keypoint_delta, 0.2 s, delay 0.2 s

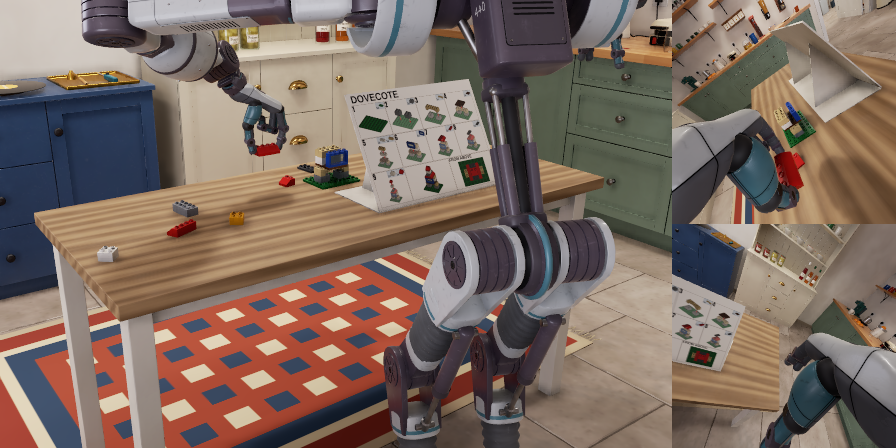R 651 242 1797, 0 100 0, -26 0 97, 119, tips 21 -14 152, 30 130 154, 6 130 155. L -180 473 1828, 0 100 1, -81 1 -58, 37, tips 21 -19 153, 22 -96 154, 9 -56 79. Base. Camera 594, 0 35 94, 100 0 0

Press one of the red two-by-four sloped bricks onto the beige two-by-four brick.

R500500500500500500500500500 L550488522507501525497501469t502467493i504532493m500501501 B500500500
